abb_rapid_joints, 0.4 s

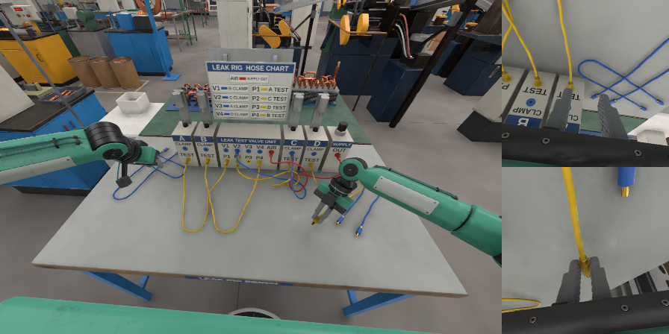R joints 55 51 -70 103 97 -85 -88, 481 -208 871, -34 36 -87, -71 -70 -1, 14. L joints 104 73 -112 121 64 -61 54, 573 376 1007, 50 -1 -87, 1 100 0, 35. Torso joints 667. Base. Camera 136 6 1461, 70 5 -71, 7 -100 0
T_ROB_R: MoveAbsJ [55.4,51.0,-70.5,103.1,97.3,-84.6,-87.9], vmax, fine, tool0;
T_ROB_R: g_MoveTo 13.6;
T_ROB_L: MoveAbsJ [103.6,73.4,-111.9,120.6,64.4,-60.7,54.3], vmax, fine, tool0;
T_ROB_L: g_MoveTo 34.6;
Set_torso [667.4];
Set_base [0.0,0.0,0.0];

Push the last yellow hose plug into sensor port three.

T_ROB_R: MoveAbsJ [56.0,51.1,-70.1,103.5,98.0,-85.3,-87.5], vmax, fine, tool0;
T_ROB_R: g_MoveTo 0.0;
